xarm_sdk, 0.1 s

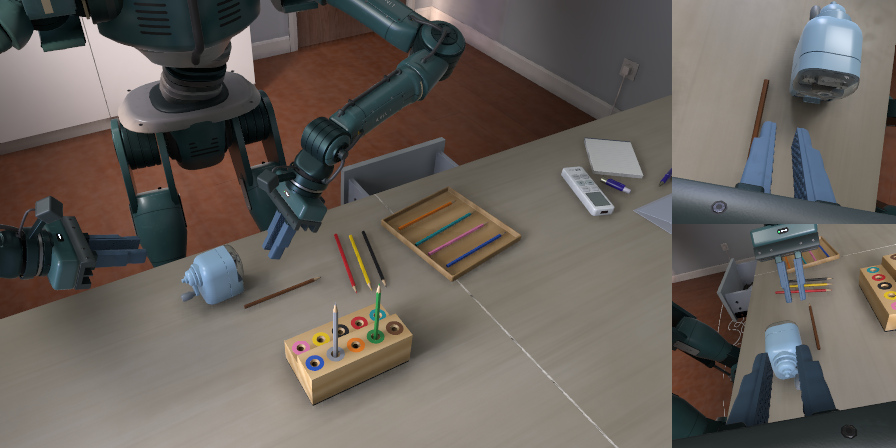R 427 -191 172, -15 90 -42, 99 16 -1, 22. L 417 24 88, 4 -49 -87, -100 -8 0, 16. Base. Camera 1124 -171 762, -70 31 -65, 40 92 0
right.set_servo_cartesian([426.6, -191.3, 172.5, -178.2, -65.1, 97.4])
right.set_gripper_position(171)
left.set_servo_cartesian([417.4, 23.9, 88.4, -180.0, -29.6, -85.5])
left.set_gripper_position(122)
base.move(0.0, 0.0, 0.0)

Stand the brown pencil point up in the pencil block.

right.set_servo_cartesian([426.9, -191.3, 172.1, -178.1, -65.1, 97.3])
left.set_servo_cartesian([431.0, 17.4, 63.7, -180.1, -29.6, -84.9])
base.move(0.1, 0.0, 0.0)
